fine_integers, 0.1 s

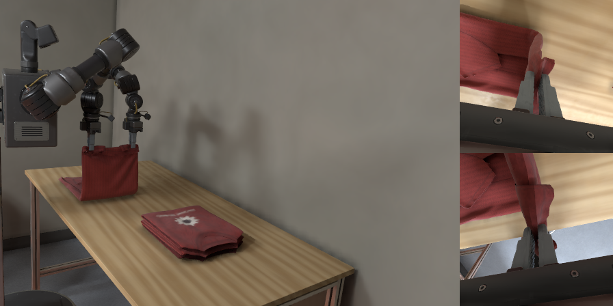R 285 -37 258, 0 0 -100, 14 -99 0, 8. L 477 -10 257, 0 0 -100, 14 -99 0, 9. Base. Camera -66 -1794 665, 51 84 -22, 86 -50 10
28491,-3734,25753,31331,2129,-77,759,47722,-1018,25735,31324,2254,53,869,0,0,0

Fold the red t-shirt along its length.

28377,-1548,27240,31504,2142,-53,657,47715,1055,27219,31592,2272,-44,734,-1,0,6
